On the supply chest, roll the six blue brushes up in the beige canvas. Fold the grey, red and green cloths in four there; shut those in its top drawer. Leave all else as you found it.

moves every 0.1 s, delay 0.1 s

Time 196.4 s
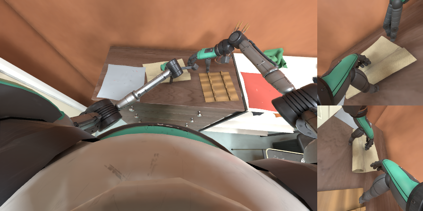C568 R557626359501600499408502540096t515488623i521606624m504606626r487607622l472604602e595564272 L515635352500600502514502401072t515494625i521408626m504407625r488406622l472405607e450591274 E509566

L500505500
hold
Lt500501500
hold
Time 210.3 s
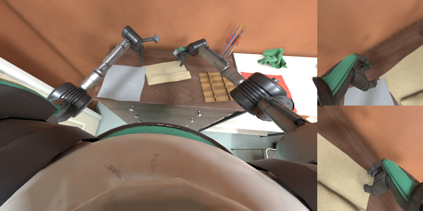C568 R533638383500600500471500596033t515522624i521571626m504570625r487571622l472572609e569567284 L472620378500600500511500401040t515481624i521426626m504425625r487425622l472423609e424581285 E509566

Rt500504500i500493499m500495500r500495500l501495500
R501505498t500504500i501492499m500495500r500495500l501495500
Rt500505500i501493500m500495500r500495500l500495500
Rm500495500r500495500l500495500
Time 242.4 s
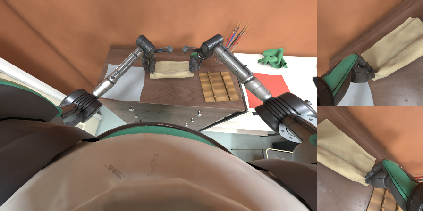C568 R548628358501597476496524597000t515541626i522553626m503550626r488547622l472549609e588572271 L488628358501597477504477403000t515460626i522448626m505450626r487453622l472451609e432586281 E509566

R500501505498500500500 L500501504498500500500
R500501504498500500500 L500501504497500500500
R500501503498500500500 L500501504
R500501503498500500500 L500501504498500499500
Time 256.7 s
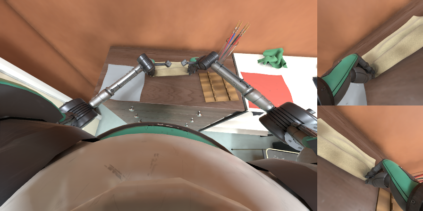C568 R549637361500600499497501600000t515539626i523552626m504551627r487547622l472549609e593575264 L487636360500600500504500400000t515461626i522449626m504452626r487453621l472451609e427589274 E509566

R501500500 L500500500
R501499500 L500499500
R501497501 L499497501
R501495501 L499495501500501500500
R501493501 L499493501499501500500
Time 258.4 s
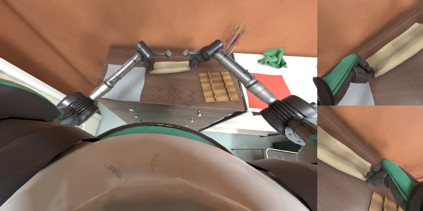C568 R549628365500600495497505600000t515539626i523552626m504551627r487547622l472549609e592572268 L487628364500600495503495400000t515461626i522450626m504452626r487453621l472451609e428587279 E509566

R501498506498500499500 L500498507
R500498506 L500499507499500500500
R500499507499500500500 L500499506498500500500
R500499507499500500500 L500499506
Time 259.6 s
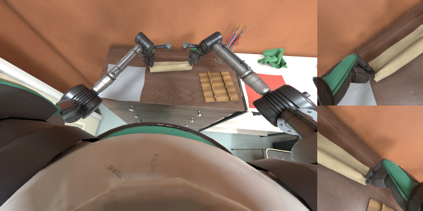C568 R549627371500600490497510599000t515539626i523552626m504551627r487547622l472549609e586569275 L486627370500599490503490401000t515461626i522450626m504452626r487453621l472451609e432584284 E509566

hold
R500500502 L500500503
R500501505499500500500 L499500506499500500500
R500501506 L499500507498500500500
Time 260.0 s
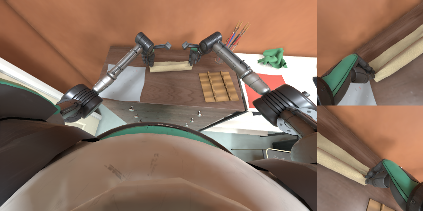C568 R549627372500600490497510599000t515539626i523552626m504551627r487547622l472549609e586569275 L486627371500599490503490401000t515461626i522450626m504452626r487453621l472451609e433583285 E509566

R500501506 L499500507498500500500
R500501506 L499501507
R500500506 L499501507499500500500
R500500506 L500501507499500500500
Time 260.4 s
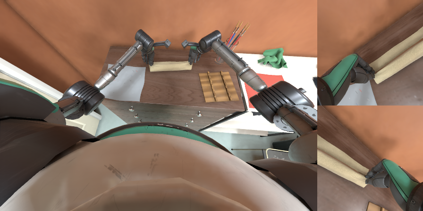C568 R549628374500599489497511599000t515539626i523552626m504551627r487547622l472549609e583568277 L486627374500599487503487401000t515461626i522450626m504452626r487453621l472451609e435582287 E509566

R500501506499500500500 L500501506498500500500
R501502505 L500501506
R500502505 L499501507499500500500
R500502505 L499502506499500500500
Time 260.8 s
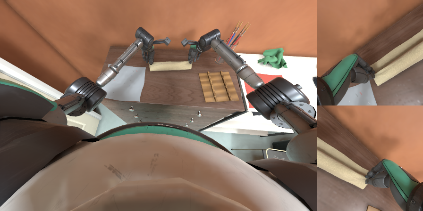C568 R549629377500599488497512599000t515539626i523552626m504551627r487547622l472549609e581567279 L486628377500599485503485401000t515461626i522450626m504452626r487453621l472451609e437580289 E509566

R500502505 L500502506499500500500
R500502505 L500502506499500500500
R500502506 L500502506499500500500
R501503506 L499503506499500500500
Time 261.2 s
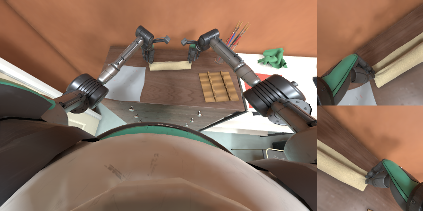C568 R549630379500599488497512599000t515539626i523552626m504551627r487547622l472549609e578566281 L486629379500598483503483402000t515461626i522450626m504452626r487453621l472451609e439579291 E509566

R500503505 L499503506499500500500
R500502505 L500503506499500500500
R500502505 L500503506499500500500
R500503505 L500502506499500500500
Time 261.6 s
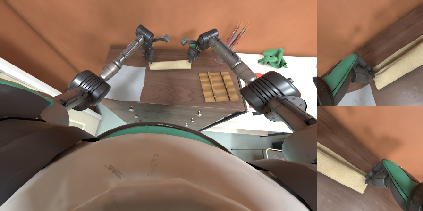C568 R549631381500599488497512599000t515539626i523552626m504551627r487547622l472549609e575565283 L486630382500598481503481402000t515461626i522450626m504452626r487453621l472451609e441577293 E509566

R501503505501501500500 L500502506
R501503505 L500503506499500500500
R500502505 L500503506
R500502505 L499503506
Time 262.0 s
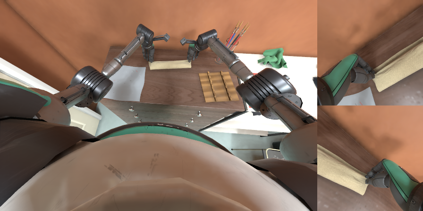C568 R549633384500599489497511599000t515539626i523552626m504551627r487547622l472549609e571564285 L486632385500598479503479402000t515461626i522450626m504452626r487453621l472451609e445574296 E509566

R500503505 L499503506500500500500
R499503505501500500500 L499502506499500500500
R500503505 L500503505
R500503505 L500503506
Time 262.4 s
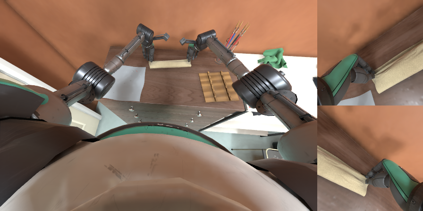C568 R548634386500599490497510599000t515539626i523552626m504551627r487547622l472549609e569563286 L486633387501598478503478402000t515461626i522450626m504452626r487453621l472451609e447572298 E509566

R501502505501500499500 L499503506
R500502505502500499500 L500502506
R500503505502500500500 L500502505
hold
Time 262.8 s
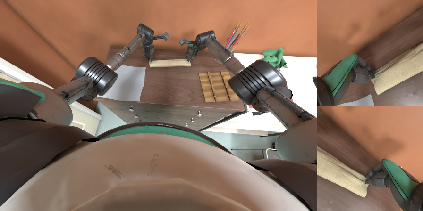C568 R548636388500600492497508600000t515539626i523552626m504551627r487547622l472549609e563561289 L486635390501598478503478402000t515461626i522450626m504452626r487453621l472451609e450569300 E509566

hold
hold
hold
L500500501
L500500503501501500500
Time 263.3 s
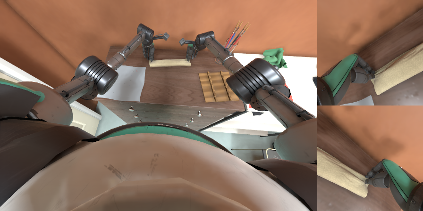C568 R548636389500600492497508600000t515539626i523552626m504551627r487547622l472549609e563560289 L486635390501598478503478402000t515461626i522450626m504452626r487453621l472451609e450569300 E509566

R501500500500501500500 L500500504502501500500
L500500503502501500500
R500500500500501500500 L501500503502502500500
R500500500501502500500 L501500504502502500500
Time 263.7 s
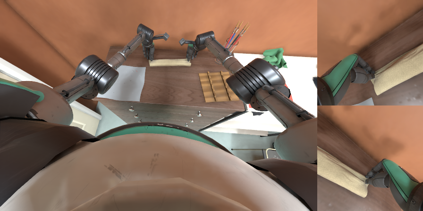C568 R548636389500600492498508600000t515539626i523552626m504551627r487547622l472549609e563560289 L486635391500598480501480402000t515461626i522450626m504452626r487453621l472451609e451568300 E509566

L501499504502502500500
R500500499500501500500 L501499504502502500500
R500500499500502500500 L500500504502501500500
L500500504503501500500
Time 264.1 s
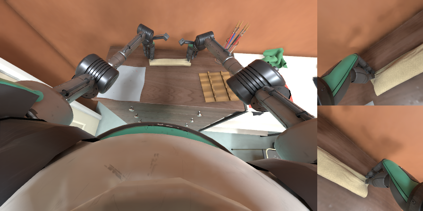C568 R548636389500600493500507600000t515539626i523552626m504551627r487547622l472549609e564561288 L486635393500599483498483401000t515461626i522450626m504452626r487453621l472451609e451567301 E509566

R500500500501501500500 L501500504503502500500
R500499500501501500500 L500500504502502500500
R500500500500501500500 L501500504502502500500
R500500500500502500500 L501500504502502500500
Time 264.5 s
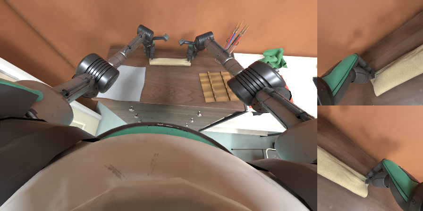C568 R548636389500600493503507600000t515539626i523552626m504551627r487547622l472549609e565562288 L486635395499599486496486401000t515461626i522450626m504452626r487453621l472451609e452567301 E509566

L500500504502501500500
R500500499500501500500 L500499504503501500500
R500500499500501500500 L500499504503502500500
L500500503
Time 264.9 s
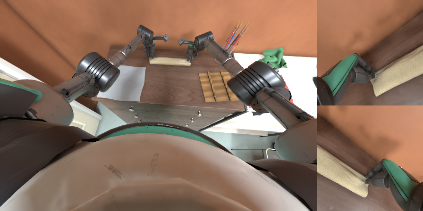C568 R548636389500600493505507600000t515539626i523552626m504551627r487547622l472549609e564562288 L487635397499599490494490401000t515461626i522450626m504452626r487453621l472451609e452567301 E509566

R500500500500501500500 L500500503501501500500
L500500502
hold
hold
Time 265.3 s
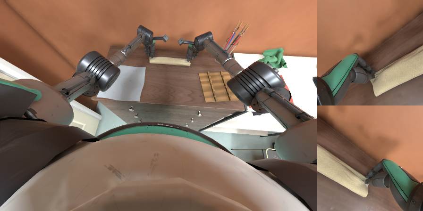C568 R548636389499600493506507600000t515539626i523552626m504551627r487547622l472549609e564562288 L487635398499600492492492401000t515461626i522450626m504452626r487453621l472451609e453566302 E509566

hold
R500499500501500500500 L500500500501500500500l500499500
R500499501t501510497i498496498m500499498r500504500l499504500 L500499501t501492497i499502499m500498499r500496501l499495501
R500499502501500500500t500498499i499506500m500508499r499515501l499510501 L500499502501500499500t500503498i499492500m500488500r500489501l499489501
R500499502502500500500t500489498i499512500m500512500r500516500l500516500 Lt500511499i499486501m500483500r500485501l500484500
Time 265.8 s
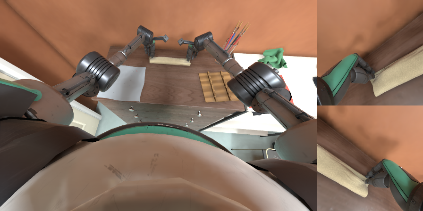C568 R548636389499600494506506600000t515540626i522553626m504552626r487550622l472551609e565562288 L487635399499600493492493401000t514461625i521449626m504451625r487450622l472448610e452566302 E509566

R500499502t500486498i499517500m500513499r501511499 L500499501501500500500t500513500i500484500m500485500r501489499
R500499501501500500500t500489499i499510499r501507499l501506499 L501499501502500500500i500490499r500492499l501494499
R500498501502500500500t500495500i500503499l501505500 L501499501t500504500i500496499r500494499l501495499
R500499501t500499500m500501500 L500499501r500496500
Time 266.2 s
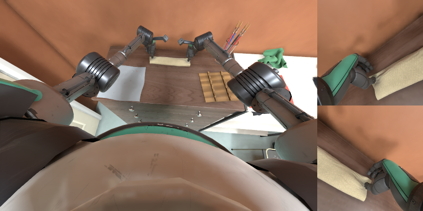C568 R548635390499600497506503600024t515527624i521567625m504566625r488565621l472565609e565562288 L487635399500600495492495400023t515472625i521434625m504434625r488436621l472435609e452566301 E509566

Ri500499500l500503500 L500499501501501500500l500497500
hold
R500500500 L500500500500500500500
hold
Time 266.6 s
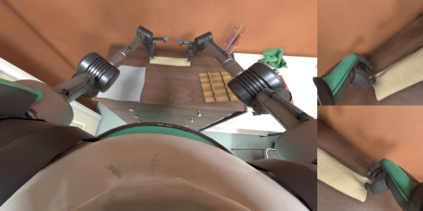C568 R548635390500600497506503600024t515527624i521566625m504567625r488566621l472569609e565562287 L487635400500600496491496400024t515473624i521434625m504433625r488433621l473431609e452567301 E509566

hold
hold
hold
R500491499 L500492499
R500483499501500499500 L500484499501500500500
